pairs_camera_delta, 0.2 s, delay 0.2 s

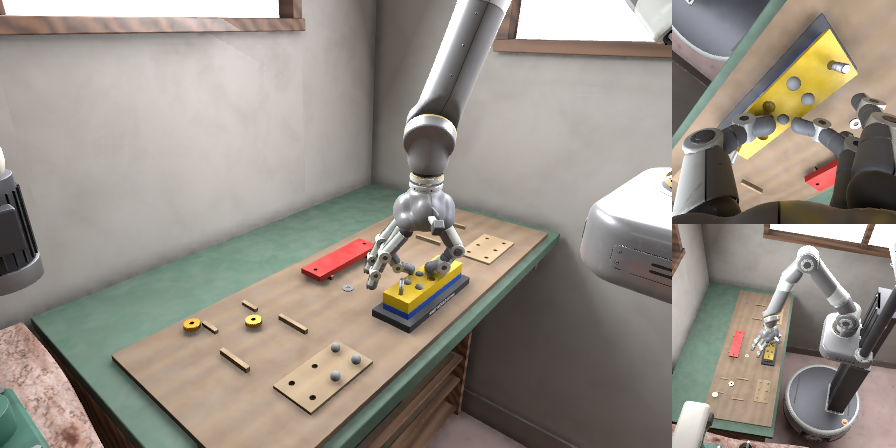R 164 95 898, 0 91 40, -100 1 -2, 18, tips 0 -22 157, 30 96 175, 0 19 159, -30 96 176. Base. Camera 516, 0 -92 -40

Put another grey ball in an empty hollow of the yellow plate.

position x=-1 y=-11 z=-7 grip=+2 thumb thumb_x=+0 thumb_y=+0 thumb_z=+0 index index_x=+0 index_y=+25 index_z=-15 middle middle_x=+0 middle_y=+1 middle_z=+0 ring ring_x=+0 ring_y=+26 ring_z=-17 | base forward=+0 left=+0 turn_left=+0.0
